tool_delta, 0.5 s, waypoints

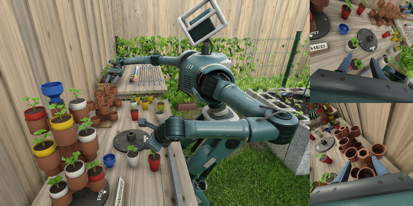R -350 413 1320, -30 59 -75, -93 1 37, 62. L -31 431 586, -41 66 63, 54 -38 75, 52. Base. Camera 611, -1 41 91, 100 2 0

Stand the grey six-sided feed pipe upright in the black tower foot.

R499507504490506506500 L427498482505449555500 B500500500
